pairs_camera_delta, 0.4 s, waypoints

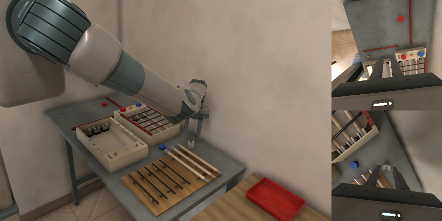R 126 130 1249, -6 89 45, 100 4 4, 46. L -354 -144 1361, -5 89 45, 76 -26 60, 25. Base. Camera 725, 5 -89 -45

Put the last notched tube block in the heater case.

R: position x=-1 y=+29 z=+14 rotation rx=+0.1 ry=+0.0 rz=-0.1 | L: position x=+0 y=+0 z=+0 | base forward=+0 left=+0 turn_left=+0.0
